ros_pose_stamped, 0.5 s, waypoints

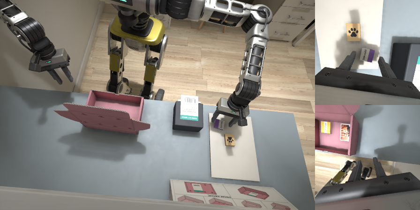R 404 -132 955, 20 23 -95, 52 -85 -9, 33. L 334 537 868, 24 1 -97, 4 -100 0, 67. Base. Camera 657 304 1586, -39 -7 -92, -30 95 5
right_pose: {position: {x: 0.4036, y: -0.1317, z: 0.9551}, orientation: {x: -0.953, y: -0.263, z: -0.126, w: 0.084}}
right_gripper: {position: 0.0334}
left_pose: {position: {x: 0.3337, y: 0.5373, z: 0.8676}, orientation: {x: -0.993, y: -0.018, z: -0.120, w: 0.001}}
left_gripper: {position: 0.0665}
base: {forward: 0.0000, left: 0.0000, turn_left: 0.000}

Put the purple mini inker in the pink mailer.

right_pose: {position: {x: 0.4038, y: -0.1312, z: 0.9549}, orientation: {x: -0.953, y: -0.263, z: -0.127, w: 0.084}}
right_gripper: {position: 0.0327}
left_pose: {position: {x: 0.3337, y: 0.5373, z: 0.8416}, orientation: {x: -0.993, y: -0.018, z: -0.121, w: 0.001}}
